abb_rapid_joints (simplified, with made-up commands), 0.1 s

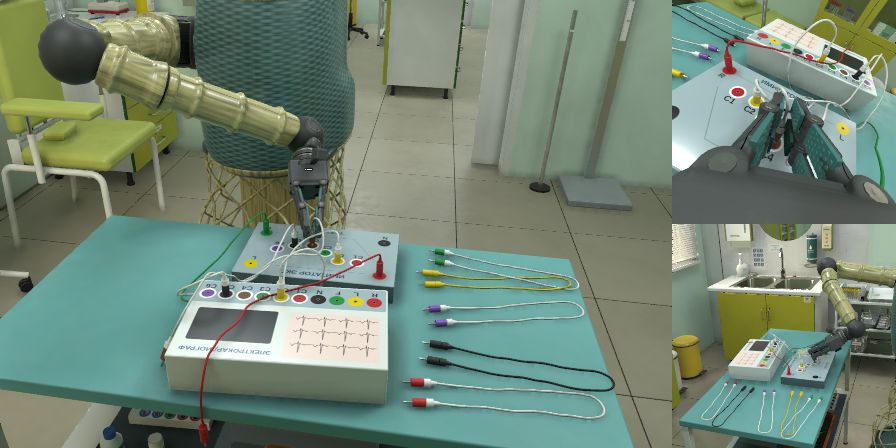R joints 101 -5 68 126 29 92 121, 515 290 95, 81 32 -49, 37 -93 0, 12. Torso joints 585. Camera 1505 591 664, -85 -22 -48, -26 97 2
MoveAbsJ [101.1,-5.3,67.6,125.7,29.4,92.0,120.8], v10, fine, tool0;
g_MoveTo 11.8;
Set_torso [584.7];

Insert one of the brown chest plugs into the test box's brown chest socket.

MoveAbsJ [100.9,-5.1,68.2,126.0,31.0,91.6,120.4], v30, fine, tool0;
g_MoveTo 0.0;
